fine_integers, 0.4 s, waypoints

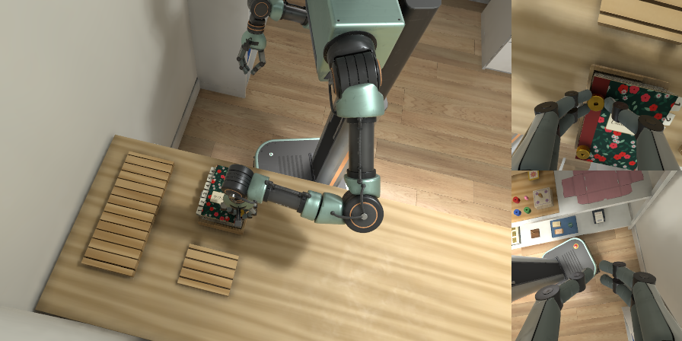R 275 -149 83, 12 38 -92, 91 -42 -6, 8, tips 0 -13 146, 12 12 146, -12 12 147. L 342 402 85, -4 0 -100, 99 -14 -4, 18, tips 0 19 145, 12 -15 147, -12 -17 147. Base. Camera 380 802 1245, -8 -42 -90, -100 7 5
27542,-14898,8328,-24029,-15182,-4501,778,0,-1307,14555,1152,1153,14610,-1152,1209,14664,34241,40238,8478,-23464,-20474,403,1752,0,1875,14545,1152,-1518,14654,-1152,-1657,14695,0,0,0

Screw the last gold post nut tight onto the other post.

27553,-14877,8332,-24025,-15175,-4479,794,0,-1260,14512,1151,1164,14606,-1152,1220,14660,34202,40385,8368,-18476,-25236,351,2478,0,2175,14545,1151,-1918,14654,-1152,-2045,14699,4,-3,0
